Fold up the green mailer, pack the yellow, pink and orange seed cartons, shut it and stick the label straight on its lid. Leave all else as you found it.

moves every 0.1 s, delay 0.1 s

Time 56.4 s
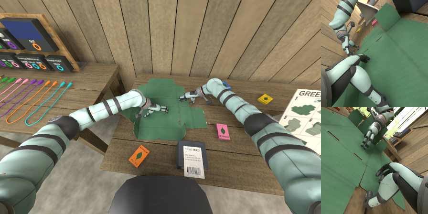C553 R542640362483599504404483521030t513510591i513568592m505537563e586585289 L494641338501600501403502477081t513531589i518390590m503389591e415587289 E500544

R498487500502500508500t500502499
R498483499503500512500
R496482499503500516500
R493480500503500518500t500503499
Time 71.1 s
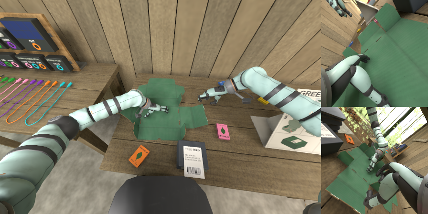C553 R561611334482598502402482512029t513511591i513568592m505537563e621571266 L494641338502600501403502477081t514531589i518390590m503389590e415587288 E500544

R511549500
R502549500e490523500 Lm500511507
R495538500
R493525500
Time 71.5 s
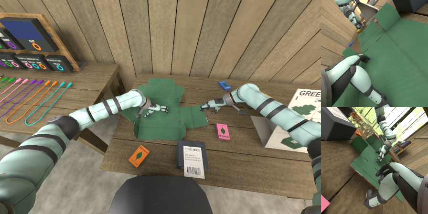C553 R566630334482598502402482512029t513511591i513568592m505537563e618579265 L494641338501600501403502477081t514531589i518390590m503389590e415587288 E500544

R493517501 Lt501499500
R494513500
R494506500
R494501500
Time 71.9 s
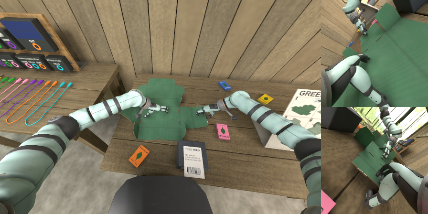C553 R563640334483598502402482512029t513511591i513568591m505537563e615584266 L494641338502600501403502477081t514531588i518390590m503389590e415587288 E500544

R495500501 Lt502499501
R497499500
R499494500500500503500 Lt503499501
R500489500501500506500i499499500
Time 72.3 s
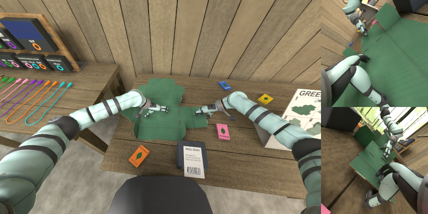C553 R561640334482598502402482512029t513511591i513568592m505537563e615585266 L494641338502600501403502477081t515532588i518390590m503389590e415587288 E500544

R500485500501500510500 Lm500512507
R498482500501500514500
R495481500502500517500
R493481500502500517500 Lt502499502
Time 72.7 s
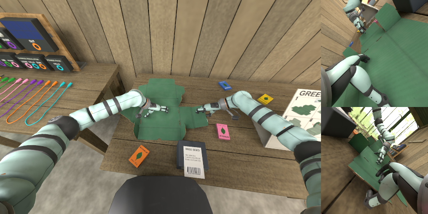C553 R560634334468595504406468511029t513511591i513567592m505537563e615586264 L494641338502600501403502477081t515532588i518390590m504389590e415587288 E500544

R489480501502500512500e495511496
R483481501501500507500
R476484501
R471485501 Lt501499501m500511508
